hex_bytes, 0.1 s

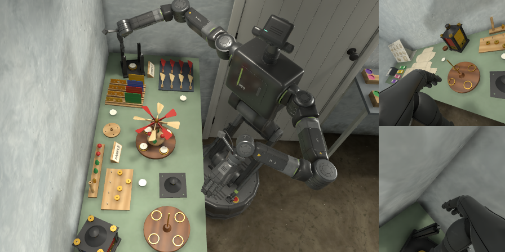R -257 1349 1509, 2 100 1, -29 -1 96, 96, tips 15 -12 123, 21 104 125, 4 106 125, -13 103 122, -28 100 105. L 226 1235 600, 0 100 0, 74 0 68, 96, tips 15 12 123, 21 -106 124, 4 -106 125, -13 -107 122, -28 -104 102. Base. Camera 1521, 8 81 57, 99 -10 0

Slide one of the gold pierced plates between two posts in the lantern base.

8077F878080080080017B8008487FE8007B47F38007B67FF7FE7B67F97F385A800800800800800800800000800800800800800800800800800800800800800800800800800800
